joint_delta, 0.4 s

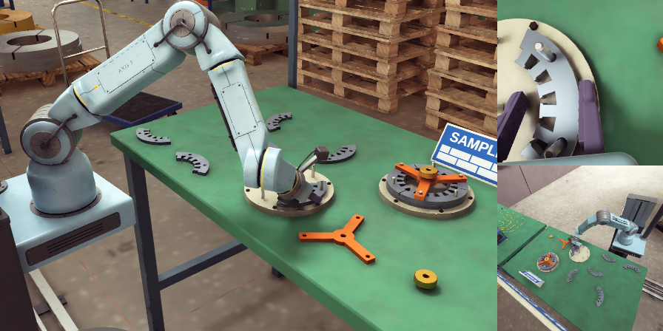R joints 39 51 -34 105 83 73 25, 439 -463 29, 76 -7 -65, -10 -100 -1, 54. Torso joints 498. Base. Camera -343 -1116 636, 59 66 -46, 74 -68 -2

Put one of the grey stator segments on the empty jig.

R489450487503446500543500 B500500500
